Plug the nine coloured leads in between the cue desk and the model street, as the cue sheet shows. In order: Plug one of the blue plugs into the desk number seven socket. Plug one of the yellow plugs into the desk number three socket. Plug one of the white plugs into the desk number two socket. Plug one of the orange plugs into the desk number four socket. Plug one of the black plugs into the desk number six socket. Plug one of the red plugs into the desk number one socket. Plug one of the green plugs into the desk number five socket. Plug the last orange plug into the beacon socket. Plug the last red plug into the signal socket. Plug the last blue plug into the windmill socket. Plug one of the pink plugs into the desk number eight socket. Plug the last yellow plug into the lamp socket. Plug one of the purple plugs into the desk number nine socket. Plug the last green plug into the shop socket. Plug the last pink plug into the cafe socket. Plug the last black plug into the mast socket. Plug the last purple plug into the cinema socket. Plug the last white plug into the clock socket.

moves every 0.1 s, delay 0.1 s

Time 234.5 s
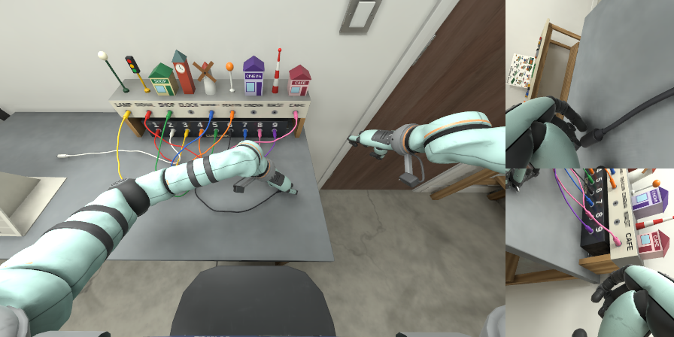C557 R579594325530590530430500571023t513515590i513564591m505537562e629531244 L523626313517593534410500544029t512489591i513432591m506463561e427591290 E500546

L499498499
hold
L499498499m500500501
hold
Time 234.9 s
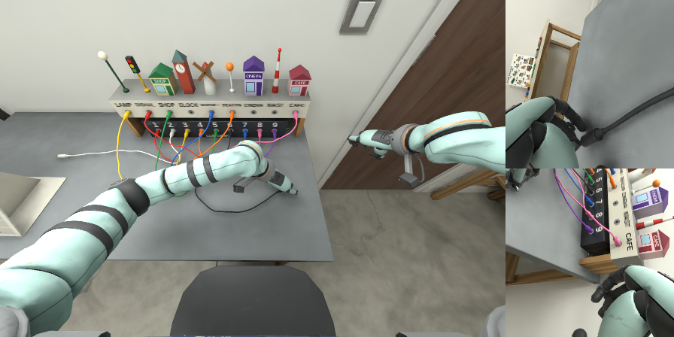C557 R579594325530590530430500571023t513515590i513564591m505537562e629531244 L523625313517593534410500544029t513489591i513432591m506463562e427591290 E500546

L499498499
hold
L499497499
L499495499
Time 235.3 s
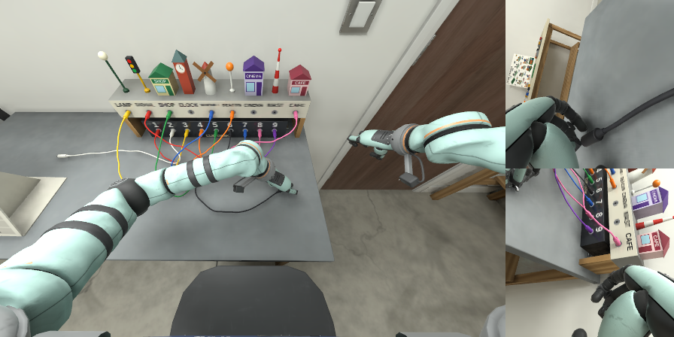C557 R579594325530590530430500571023t513515590i513564591m505537562e629531244 L523625313517593534410500544029t513489591i513432591m506463563e427591290 E500546

L499491499
L499486499
L499482499
L499482499
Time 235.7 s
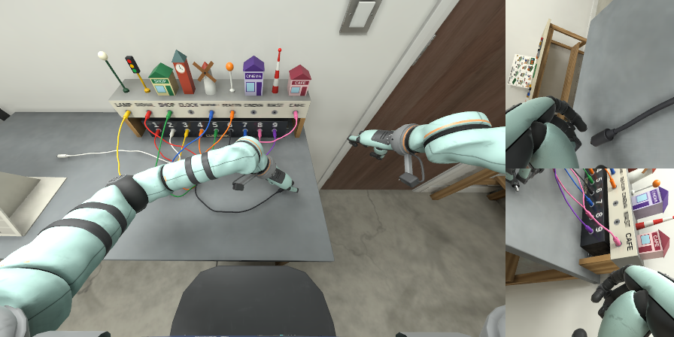C557 R579594325530590530430500571023t513515590i513564591m505537562e629531244 L523621313517593534410500544029t513489591i513432591m506463563e427589291 E500546

L499486499
L500491499
hold
hold
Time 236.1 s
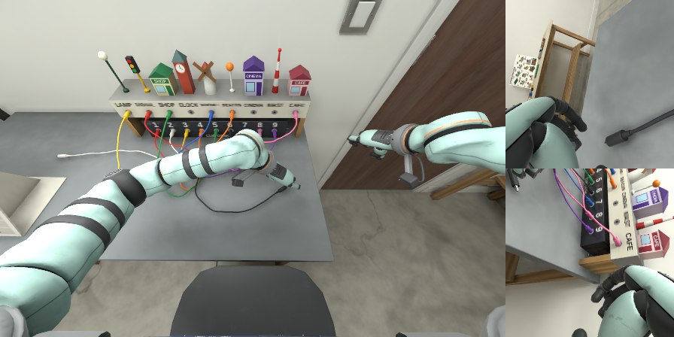C557 R579594325530590530430500571023t513515590i513564591m505537562e629531244 L523616313516593534410500544029t513489591i513432591m506463563e427586293 E500546

L499498499
hold
L499499498500505500500t501495500i500505500
L499501497501514499500t502489500i501510500
L499503497502519499500t500496499i500504499m500500499
L499504497502520499500t500501500i500501500m499500500
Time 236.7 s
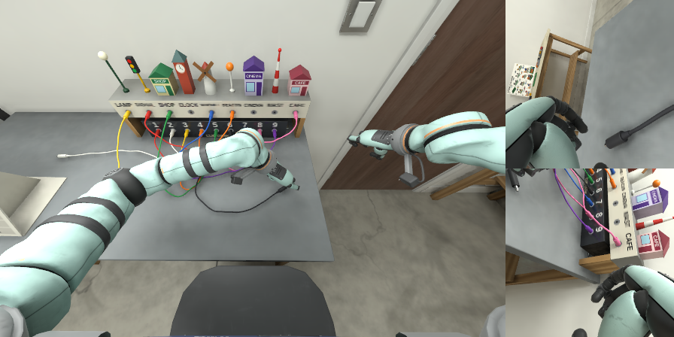C557 R579594325530590530430500571023t513515590i513564591m505537562e629531244 L523617313520592533415500553023t513485591i513437591m506463563e427586293 E500546

L499505496501519499500t500501500i500503500
L498506496501518498500
L498506497501516499500t500497500
L499507497500513499500t500495500
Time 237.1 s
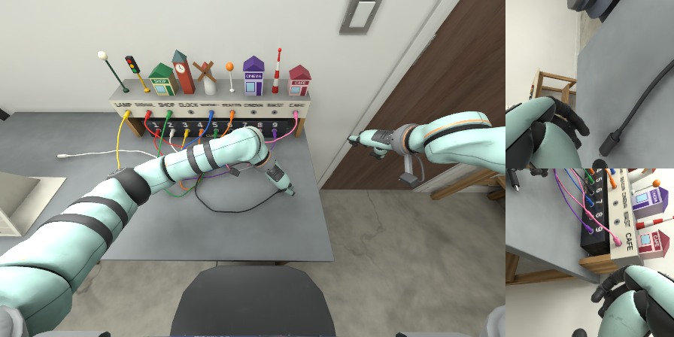C557 R579594325530590530430500571023t513515590i513564591m505537562e629531244 L523619311531591527434500575019t514484591i514441591m505463562e429586293 E500546

L499505498500509499500t500496499i500503499m501500500
L499502499t501491498i502509497m501500498
L499503499t501498500i500500501m501500500
L499508499t500497499i500503499m500500499
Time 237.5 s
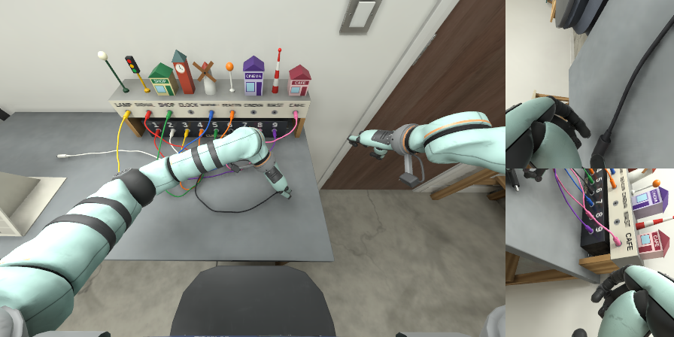C557 R579594325530590530430500571023t513515590i513564591m505537562e629531244 L523622311536591522446501584012t514478590i515445590m505463562e431587293 E500546

L499509499t500502501i499496502m500500501
L499506499t500502501
L499503499
hold
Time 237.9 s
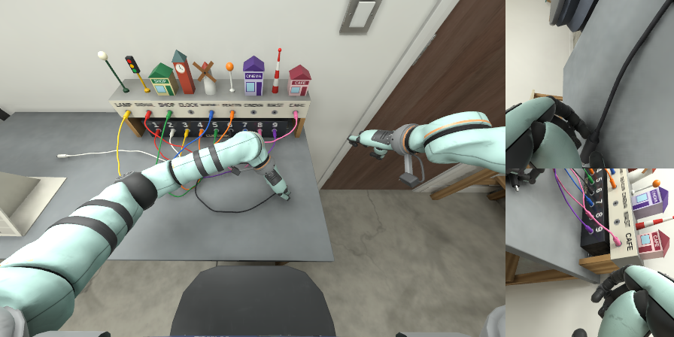C557 R579594325530590530430500571023t513515590i513564591m505537562e629531244 L523626311536591522445501584011t514477590i514444591m506463562e431589292 E500546

Li500498501
Lt500502501
Li499497501
Lt500496501i500504501
hold
Lt501496500
Lt501497500i501505500
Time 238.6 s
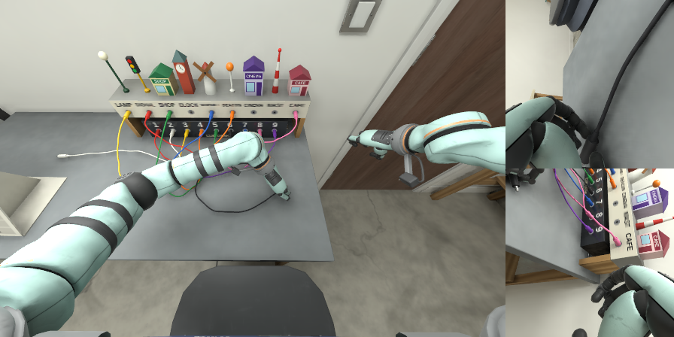C557 R579594325530590530430500571023t513515590i513564591m505537562e629531244 L523626311536591522445501584008t514475591i515446592m506463562e431589292 E500546

Li501505500
hold
Lt500502500i500500501
Lt501497498i501504498m500500499
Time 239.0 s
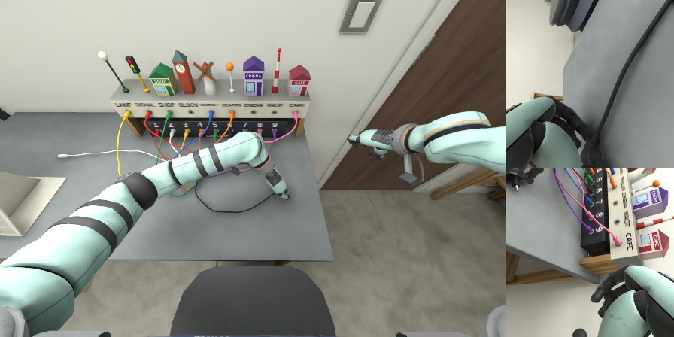C557 R579594325530590530430500571023t513515590i513564591m505537562e629531244 L523626311536591522445501584004t514473590i515450591m506463562e431589292 E500546

Lt502490495i502510495m500500497
Lt502486492i503514492
Lt502487493i502512493m500500497
Lt501486494i502514493m500500497
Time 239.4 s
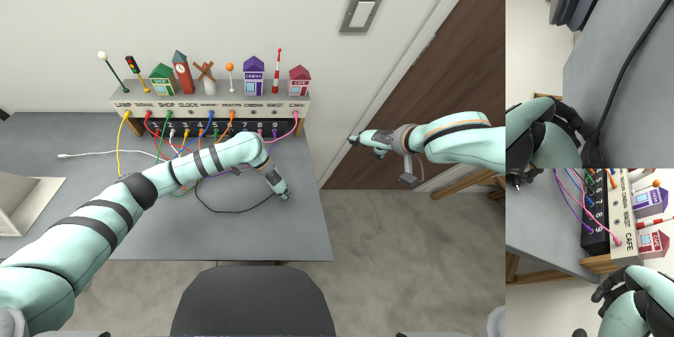C557 R579594325530590530430500571023t513515590i513564591m505537562e629531244 L523626311536591522445501584002t515472589i516451590m506463560e431589292 E500546

hold
Lm500500497
L499500499
hold
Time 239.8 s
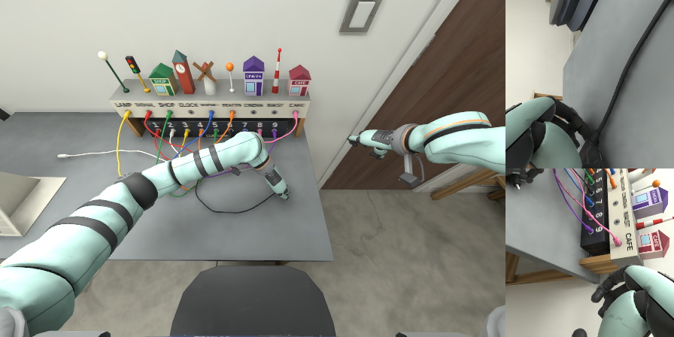C557 R579594325530590530430500571023t513515590i513564591m505537562e629531244 L523626311536591522445501584001t514471589i516452591m506463557e431589292 E500546

Lm500500498
hold
hold
L498490499t503487493i502514491m500499498
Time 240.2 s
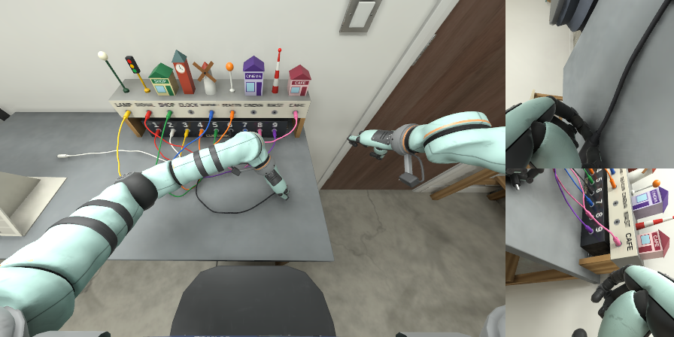C557 R579594325530590530430500571023t513515590i513564591m505537562e629531244 L523626311536591522445501584001t514471589i516452591m506463554e431589292 E500546

L498478500
L499461502500495501500t503489494i502512492
L499447505500489501500t502493497i501508495
L499442508500485501500t501495498i501507496
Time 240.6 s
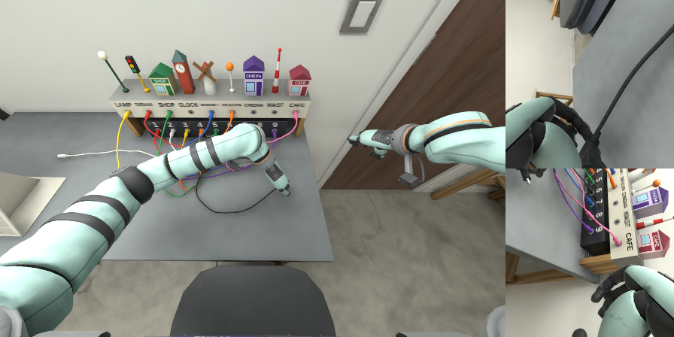C557 R579594325530590530430500571023t513515590i513564591m505537562e629531243 L523616311534591524443500582002t514471589i516452591m506462553e430583295 E500546

L498442512499482501500t501493497i502508495
L497444520498480500500t501491496i502509494e498466512
L496449528498479500500t501495498i501506497e500468510
L495462538499477501500t501494498
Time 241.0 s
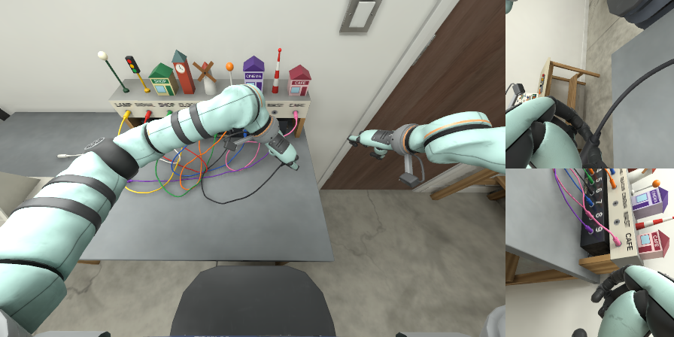C557 R579594325530590530430500571023t513515590i513564591m505537562e629531244 L522592318525592531423500564002t515472589i516452591m506462552e428568301 E500546

L494476548499476501500
L494491554499475500500t501492497i501508495
L494506555499475500500t501490496i502510494
L495521550499476500500t501489495i502511493
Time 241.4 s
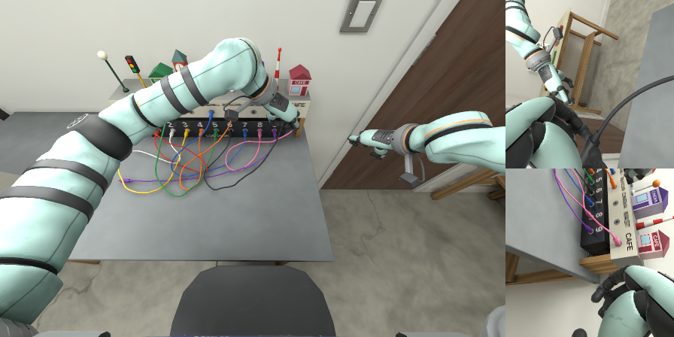C557 R579593325530590530430500571023t513515590i513564591m505537562e629531243 L520580339512593535405500532003t515472590i515452591m506462552e430557304 E500546

L496532542500479500500t502487494i503512492
L497532529501487500500t502486493i502514491
L498525515
L499515507
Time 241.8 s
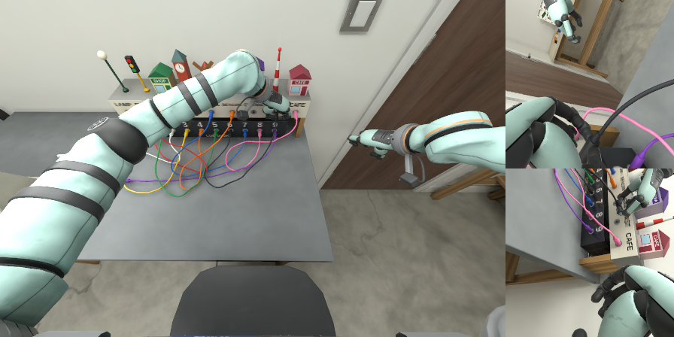C557 R579593325530590530430500571023t513515590i513564591m505537562e629531243 L519592357501594535400500503002t514471589i516452591m506462552e436561304 E500546

L499506503
L499501502t502491496i501510494
L499499502t502495499i501506497
hold
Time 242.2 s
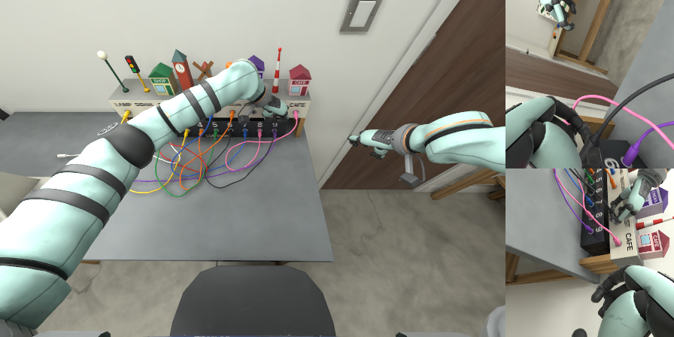C557 R579593325530590530430500571023t513515590i513564591m505537562e629531243 L519596360501593535400500503002t514471589i516452591m506462552e438563303 E500546

Lt501495498
hold
hold
hold
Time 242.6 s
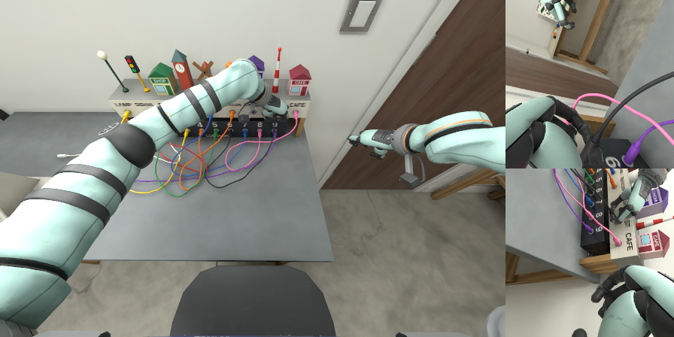C557 R579593325530590530430500571023t513515590i513564591m505537562e629531243 L519596361501593536400500503003t515472590i516452591m506462552e438563303 E500546

L499498501499500500500
L500497503t501492497i501508496
L500496504
L499497505
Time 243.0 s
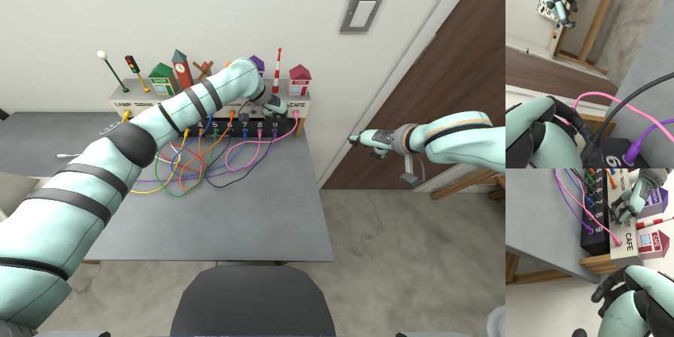C557 R579593325530590530430500571023t513515590i513564591m505537562e629531243 L519596361501594535400500503003t515472590i516452591m506462552e439562304 E500546

L499498503
L499499501
L498499501500499501500
L498499501t501490496i501510494
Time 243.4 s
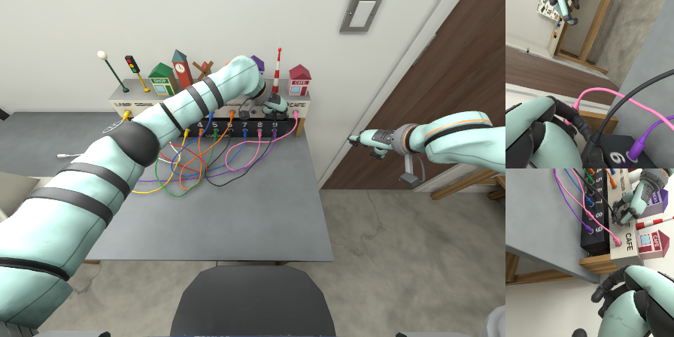C557 R579593325530590530430500571023t513515590i513564591m505537562e629531243 L519596363501594535400500503003t515472590i517452592m506462552e441562304 E500546

L498499502500500500500t501488495i501511493
L498499503t502486494i501513492
L498499503t502485492i501514490
L497499505t502484491i502516489
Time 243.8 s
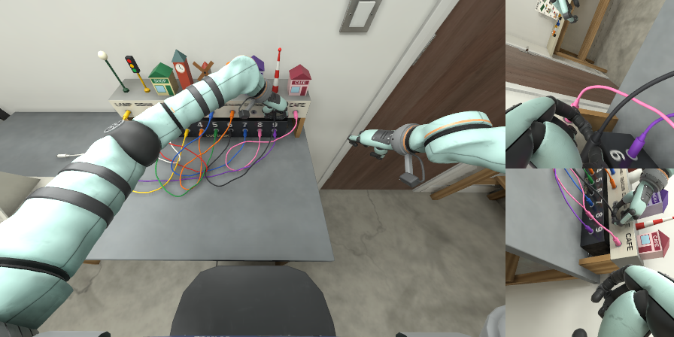C557 R579593325530590530430500571023t513515590i513564591m505537562e629531244 L519596364500594534400500502002t516472590i517452591m506462552e442562304 E500546

L497499505t502483491
L496499506
L496499507t501484492i503517488
L496499507
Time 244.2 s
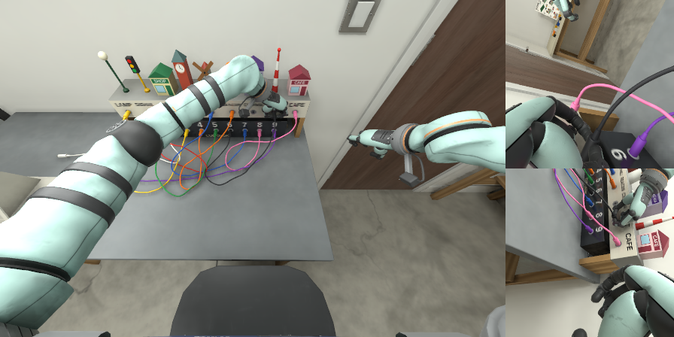C557 R579593325530590530430500571023t513515590i513564591m505537562e629531244 L519596366501594534400500503001t517471589i516452592m506462552e442561305 E500546

L497499505
hold
hold
hold
